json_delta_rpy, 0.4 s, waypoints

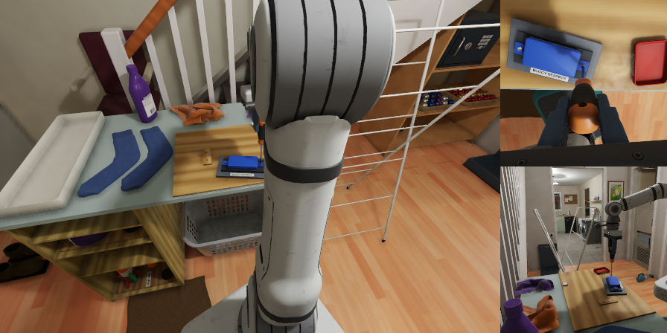R 439 -218 192, -1 -1 -100, -25 -97 1, 27. Camera -8 106 568, 60 -38 -70, -53 -85 0

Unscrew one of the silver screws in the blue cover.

{"arm": {"position": {"x": -0.6, "y": -3.0, "z": -4.1}, "rotation": {"roll": 0.8, "pitch": -0.1, "yaw": 47.5}, "grip": 0.15}}
